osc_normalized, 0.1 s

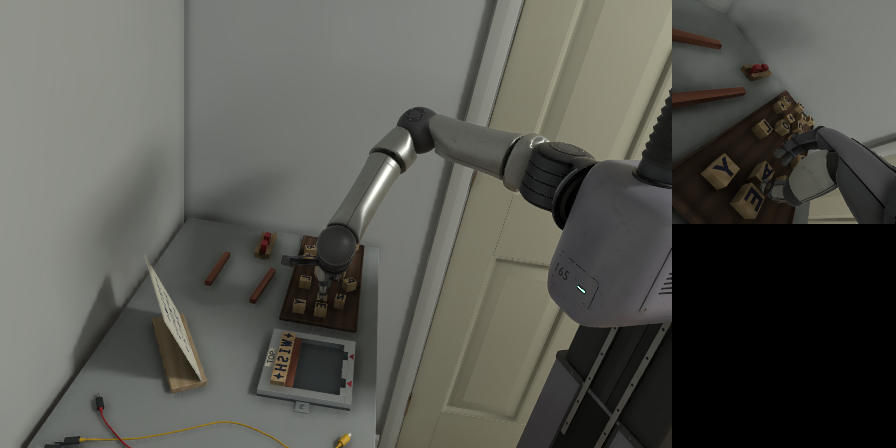R 374 -352 846, -2 -4 -100, -35 -93 5, 29, tips 13 18 105, 20 60 105, 5 60 105, -8 34 56. Base. Camera 681 500 1495, -30 -82 -48, -95 27 14

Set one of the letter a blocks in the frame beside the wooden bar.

[-0.001, 0.000, -0.018, 0.005, -0.010, -0.003, 0.28, 0.000, 0.000, 0.000, 0.000, 0.000, 0.000, 0.000, 0.000, 0.000, 0.000, 0.000, 0.000, 0.000, 0.000, 0.000]
